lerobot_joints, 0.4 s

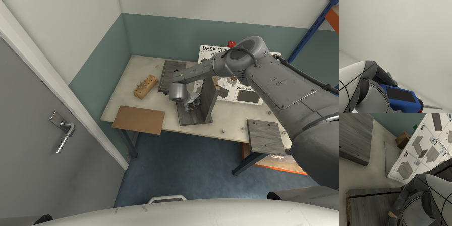R joints 77 21 -116 58 -114 67 -65, 649 -178 829, -14 -13 -98, 70 -72 -1, 8, tips 17 33 122, 18 68 124, 7 47 80, -11 44 71. L joints 142 23 -91 41 -120 78 -146, 726 -33 1750, 62 51 -59, -74 15 -65, 35, tips 14 -24 133, 23 -75 136, 6 -75 136, -12 -67 132. Torso joints 884. Base. Head -5 56. Camera 129 -8 1570, 55 -5 -83, -9 -100 0
{"right_j1.pos": 76.6, "right_j2.pos": 20.8, "right_j3.pos": -116.3, "right_j4.pos": 58.4, "right_j5.pos": -114.3, "right_j6.pos": 66.6, "right_j7.pos": -65.5, "right_grip.pos": 8, "right_thumb_x.pos": 16.8, "right_thumb_y.pos": 33.1, "right_thumb_z.pos": 121.9, "right_index_x.pos": 18.3, "right_index_y.pos": 68.2, "right_index_z.pos": 123.8, "right_middle_x.pos": 7.2, "right_middle_y.pos": 46.9, "right_middle_z.pos": 80.3, "right_ring_x.pos": -10.8, "right_ring_y.pos": 43.7, "right_ring_z.pos": 71.3, "left_j1.pos": 142.0, "left_j2.pos": 23.1, "left_j3.pos": -90.9, "left_j4.pos": 41.1, "left_j5.pos": -119.6, "left_j6.pos": 77.7, "left_j7.pos": -146.0, "left_grip.pos": 34, "left_thumb_x.pos": 14.3, "left_thumb_y.pos": -24.0, "left_thumb_z.pos": 133.1, "left_index_x.pos": 23.3, "left_index_y.pos": -74.8, "left_index_z.pos": 136.2, "left_middle_x.pos": 6.1, "left_middle_y.pos": -75.2, "left_middle_z.pos": 136.2, "left_ring_x.pos": -12.2, "left_ring_y.pos": -67.2, "left_ring_z.pos": 131.5, "t1.pos": 883.6, "forward.pos": 0.0, "left.pos": 0.0, "turn_left.pos": 0.0, "pan.pos": -5.1, "tilt.pos": 55.9}

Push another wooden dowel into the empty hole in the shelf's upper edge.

{"right_j1.pos": 76.1, "right_j2.pos": 20.4, "right_j3.pos": -116.4, "right_j4.pos": 57.5, "right_j5.pos": -114.6, "right_j6.pos": 66.3, "right_j7.pos": -65.5, "right_grip.pos": 8, "right_thumb_x.pos": 16.6, "right_thumb_y.pos": 33.1, "right_thumb_z.pos": 121.9, "right_index_x.pos": 18.3, "right_index_y.pos": 68.0, "right_index_z.pos": 123.7, "right_middle_x.pos": 7.1, "right_middle_y.pos": 46.3, "right_middle_z.pos": 79.9, "right_ring_x.pos": -10.9, "right_ring_y.pos": 43.9, "right_ring_z.pos": 70.6, "left_j1.pos": 142.1, "left_j2.pos": 23.1, "left_j3.pos": -90.9, "left_j4.pos": 41.0, "left_j5.pos": -119.6, "left_j6.pos": 77.8, "left_j7.pos": -146.1, "left_grip.pos": 19, "left_thumb_x.pos": 28.3, "left_thumb_y.pos": -83.0, "left_thumb_z.pos": 98.1, "left_index_x.pos": 21.7, "left_index_y.pos": -38.8, "left_index_z.pos": 120.3, "left_middle_x.pos": 5.5, "left_middle_y.pos": -54.1, "left_middle_z.pos": 128.2, "left_ring_x.pos": -10.8, "left_ring_y.pos": -60.9, "left_ring_z.pos": 129.4, "t1.pos": 883.7, "forward.pos": 0.2, "left.pos": -0.1, "turn_left.pos": 0.0, "pan.pos": -5.1, "tilt.pos": 55.9}
